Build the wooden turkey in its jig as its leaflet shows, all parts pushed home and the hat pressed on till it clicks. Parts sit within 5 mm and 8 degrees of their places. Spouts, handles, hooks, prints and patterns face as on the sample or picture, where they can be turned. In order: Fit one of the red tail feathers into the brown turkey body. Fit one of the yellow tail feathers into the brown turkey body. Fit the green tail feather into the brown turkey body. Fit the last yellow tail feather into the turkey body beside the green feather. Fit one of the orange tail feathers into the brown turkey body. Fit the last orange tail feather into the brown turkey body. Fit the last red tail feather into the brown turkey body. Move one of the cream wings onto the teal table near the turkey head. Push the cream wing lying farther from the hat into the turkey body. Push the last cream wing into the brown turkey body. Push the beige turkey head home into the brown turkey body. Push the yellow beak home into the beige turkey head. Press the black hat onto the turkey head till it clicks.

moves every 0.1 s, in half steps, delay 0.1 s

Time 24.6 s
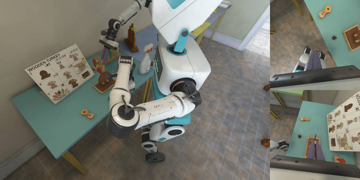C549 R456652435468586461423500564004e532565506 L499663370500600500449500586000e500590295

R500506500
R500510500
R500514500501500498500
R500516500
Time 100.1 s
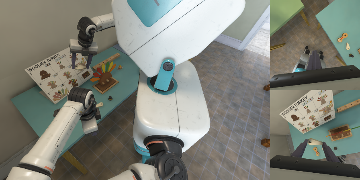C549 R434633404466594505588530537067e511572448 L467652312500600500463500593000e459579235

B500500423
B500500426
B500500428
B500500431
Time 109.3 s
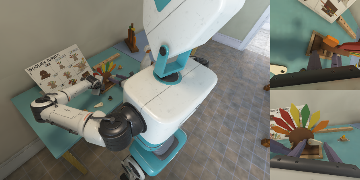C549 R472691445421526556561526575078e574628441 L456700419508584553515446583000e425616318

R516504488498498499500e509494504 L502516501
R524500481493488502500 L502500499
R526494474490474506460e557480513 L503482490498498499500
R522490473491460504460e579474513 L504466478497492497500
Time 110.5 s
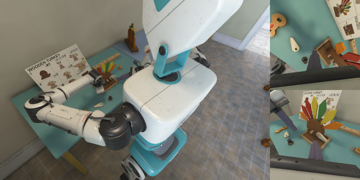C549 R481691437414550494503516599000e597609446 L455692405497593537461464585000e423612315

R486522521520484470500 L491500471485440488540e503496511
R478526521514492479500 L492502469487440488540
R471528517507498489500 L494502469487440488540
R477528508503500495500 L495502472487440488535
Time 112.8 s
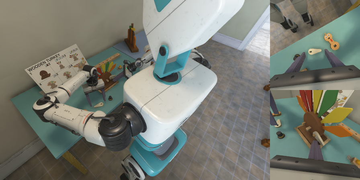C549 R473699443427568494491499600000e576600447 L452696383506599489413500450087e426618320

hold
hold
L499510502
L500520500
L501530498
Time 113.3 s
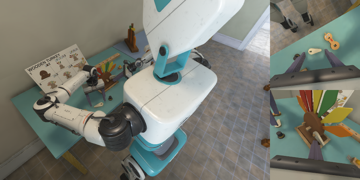C549 R473699443427568494491499600000e576600447 L452697383506599489413500450087e426618320

L501534498
L500528500
L500520500
L500512500
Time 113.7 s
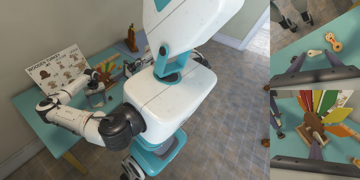C549 R473699443427568494491499600000e576600447 L452703382506599489413500450087e427621320

hold
hold
L499502504500500500460
L499502504500500500460
L499500502500500500460
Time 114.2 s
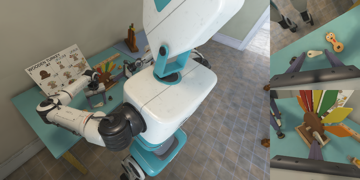C549 R473699443427568494491499600000e576600447 L453704382506599489413500450087e427622320

hold
L498502501500500500460
L498502501501500498490
L499502502501500498490
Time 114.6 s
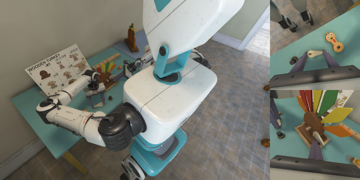C549 R473699443427568494491499600000e576600447 L453704382506599490413500450067e427622319

L499496502500500500490
L499488502
L498480501
L498476501
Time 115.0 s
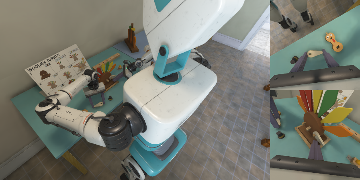C549 R473699443427568494491499600000e576600447 L453702382506599490413500450067e427621319

L498480501498500499500
L499486502
hold
hold
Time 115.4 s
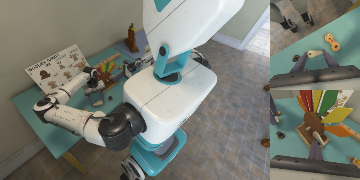C549 R473699443427568494491499600000e576600447 L452698382506599490413500450067e426619319

hold
hold
L499484496501496496500
L499462487500490492500
L498432477500482485500
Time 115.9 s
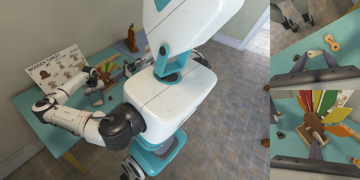C549 R473699443427568494491499600000e576600447 L453695381508599490414502448067e425619318

L496408468501474480500
L498398462501468473500e474460433
L499398465498464468500
L500402469493460463500
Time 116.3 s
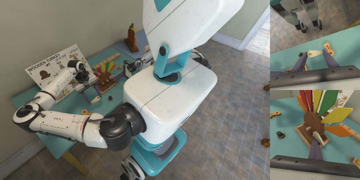C549 R473699442427568494491499600000e576600447 L452675374525597495429516432067e420612306

L501408471490458460500
L502414476491460456500
L503420480489460454500
L502428484486464451500
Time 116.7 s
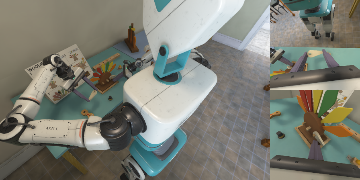C549 R473699443427568494491499600000e576600447 L453654367554584503460529413067e418608293

L501432488487466449500
L501436490487468447500
L501438490486472445500
L500442492486476443500
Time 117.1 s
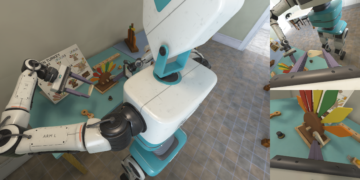C549 R473699443427568494491499600000e576600447 L453641364577562512492529405067e418609284

L499444496486478443500
L499448498487482441500
L499450498487486439500
L496452499487490439500
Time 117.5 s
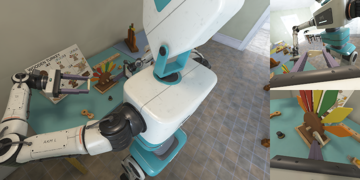C549 R473699443427568494491499600000e576600447 L453628362594525522519516403067e420613279

L492454500487492439500
L492458500490494437500
L492462500490498437500
L489464501490502437500
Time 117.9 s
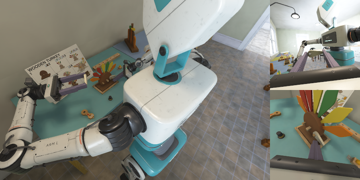C549 R473699443427568494491499600000e576600447 L452617361593477529528493404067e422619276

L489466503490504437500
L487468503492506438500
L485472502492508438500e511528499
L484478504492512438500
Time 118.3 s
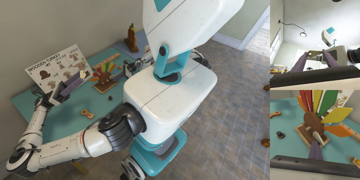C549 R473699443427568494491499600000e576600447 L450610361577443529519477405067e424627275

L482482506492514438500
L481484508493514438500
L481488508495516439500
L481492508495518439500
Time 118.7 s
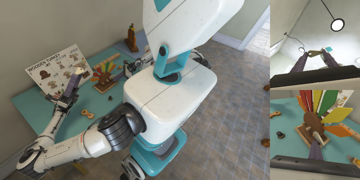C549 R473699443427568494491499600000e576600447 L446605362540413527492467406067e427634275

L483496510493518440500
L482500512495520441500
L482504514497520441500
L483508516497520441500
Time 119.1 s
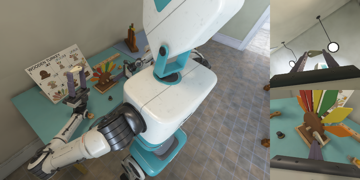C549 R473699443427568494491499600000e576600447 L443604363501404527464475410067e432641276

L485512519495522441500
L487518519495524441500e519524507
L488524522497522441500e518524509
L489530526494522443500
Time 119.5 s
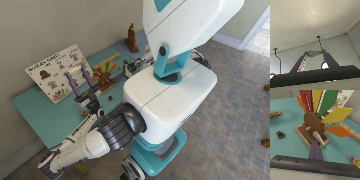C549 R473699443427568494491499600000e576600447 L440606366467411532444491418067e436648277

L490536530494522443500
L493546533494522443500
L498554541492522442500
L504568549488522443500
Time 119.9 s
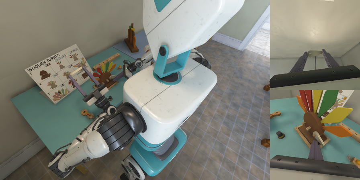C549 R473699443427568494491499600000e576600447 L439615373436438544432520429067e442654279

L511582554485520446500e526524519
L515594560484518452500e525524523
L521604563481516456500e529524524
L524612564479512463500e532526527
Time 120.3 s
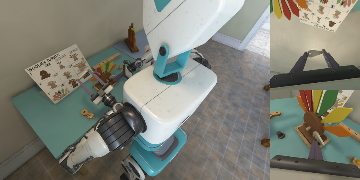C549 R473699443427568494491499600000e576600447 L441631383425467558434538436067e448660283

L528616565479510472500e535524532
L531616564479506478500e536522534
L532616560477504484500e537520539
L534616559476504490500e541520542
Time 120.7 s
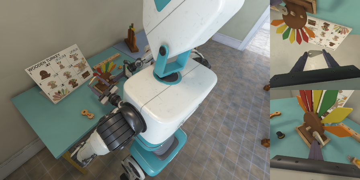C549 R473699443427568494491499600000e576600447 L448659399425496566439542433067e456666291

L536612559476502496500e544518545
L533604554477500500500e545514549
L526594550479500503500e541510548
L514572543483500502500e529504539
